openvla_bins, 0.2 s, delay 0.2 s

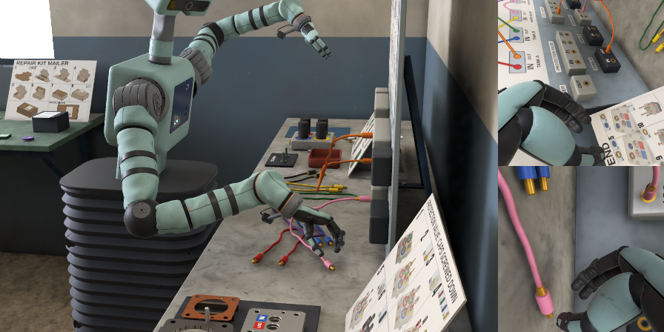R 182 191 1543, 30 90 -33, 94 -22 26, 27, tips 12 20 104, 18 59 105, 3 59 106. L 249 -370 2241, 62 72 31, -16 -27 95, 27, tips 12 -20 104, 18 -59 105, 3 -59 106. Base. Camera 659, -2 -96 -28

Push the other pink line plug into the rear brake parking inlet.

128 136 130 127 128 128 85 128 128 128 128 128 128 128 128 128 128 128 128 128 128 128 85 128 128 128 128 128 128 128 128 128 128 128 128
